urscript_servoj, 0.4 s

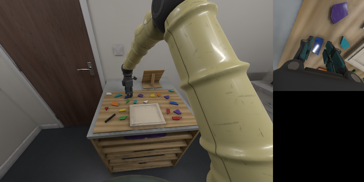R joints 139 -13 19 88 -4 -49 94, 778 74 52, 0 0 -100, -93 -37 0, 41. Torso joints 526. Base. Camera 138 1 532, 82 1 -58, 1 -100 0
servoj([2.4217, -0.2321, 0.3352, 1.5365, -0.0760, -0.8597, 1.6395])
rq_move(161)
set_torso([0.526])
set_base([0.000, 0.000, 0.0000])

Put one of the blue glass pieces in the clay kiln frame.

servoj([2.3978, -0.2417, 0.3250, 1.5404, -0.0748, -0.8269, 1.6399])
